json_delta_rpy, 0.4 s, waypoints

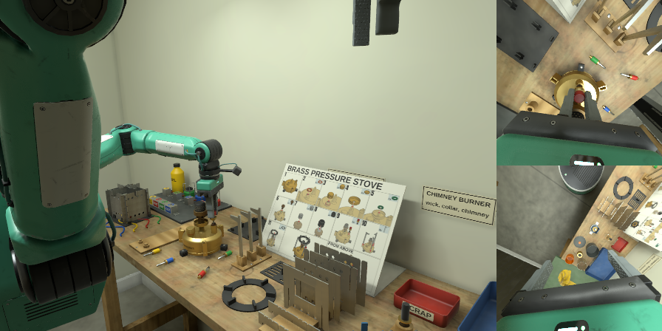R 402 -533 602, 0 0 -100, 65 76 0, 110. L 545 165 130, 0 -1 -100, -79 -62 1, 20. Base. Camera 36 -802 548, 55 80 -23, 82 -57 -4

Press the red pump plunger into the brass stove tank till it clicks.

{"left": {"position": {"x": -0.2, "y": 0.1, "z": -9.8}, "grip": 0.09}, "base": {"forward": 0.1, "left": 0.0, "turn_left": 0.0}}
